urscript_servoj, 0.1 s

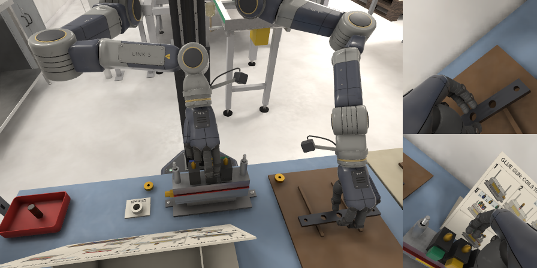R joints 16 89 -94 94 51 -79 84, 528 0 1020, 1 1 -100, 100 -1 1, 60, tips 15 9 124, 23 84 125, 6 84 125, -10 40 65, -21 39 59. L joints 48 78 -104 66 62 -37 34, 649 308 898, 4 0 -100, -100 1 -4, 21, tips 15 -29 124, 23 -65 125, 6 -65 124, -10 -40 63, -21 -39 57. Torso joints 631. Base. Camera 920 -44 1483, -72 5 -69, 11 99 -4
servoj([0.2827, 1.5576, -1.6455, 1.6400, 0.8925, -1.3831, 1.4598]) # right
rq_move(95) # right
set_thumb([0.015, 0.009, 0.124]) # right
set_index([0.023, 0.084, 0.125]) # right
set_middle([0.006, 0.084, 0.125]) # right
set_ring([-0.010, 0.040, 0.065]) # right
set_little([-0.021, 0.039, 0.059]) # right
servoj([0.8420, 1.3562, -1.8147, 1.1593, 1.0872, -0.6408, 0.5853]) # left
rq_move(200) # left
set_thumb([0.015, -0.029, 0.124]) # left
set_index([0.023, -0.065, 0.125]) # left
set_middle([0.006, -0.065, 0.124]) # left
set_ring([-0.010, -0.040, 0.063]) # left
set_little([-0.021, -0.039, 0.057]) # left
set_torso([0.631])
set_base([0.000, 0.000, 0.0000])

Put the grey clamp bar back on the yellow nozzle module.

servoj([0.3385, 1.6312, -1.5753, 1.6847, 0.9844, -1.3991, 1.3753]) # right
rq_move(107) # right
set_thumb([0.015, 0.013, 0.124]) # right
set_index([0.023, 0.080, 0.125]) # right
set_middle([0.006, 0.080, 0.125]) # right
servoj([0.8625, 1.4455, -1.7727, 1.2694, 1.1104, -0.7362, 0.6337]) # left
rq_move(240) # left
set_thumb([0.017, -0.051, 0.116]) # left
set_index([0.022, -0.051, 0.121]) # left
set_middle([0.006, -0.054, 0.120]) # left
set_ring([-0.010, -0.040, 0.061]) # left
set_little([-0.020, -0.039, 0.056]) # left
set_base([0.000, 0.000, 0.0001])
